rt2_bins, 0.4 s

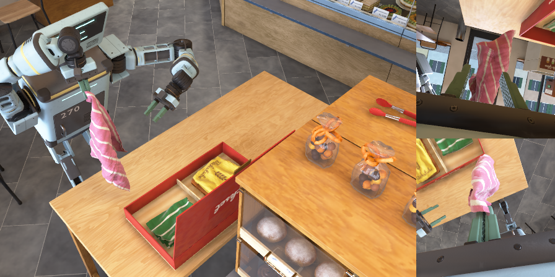R 431 -78 552, 10 0 -99, -20 -98 -2, 2. L 423 176 291, 1 -89 -46, 100 1 1, 50. Base. Camera 1583 -533 1433, -54 48 -69, 68 73 -2

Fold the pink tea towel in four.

0 128 127 128 131 128 109 255 121 107 134 113 128 141 145 128 128 128
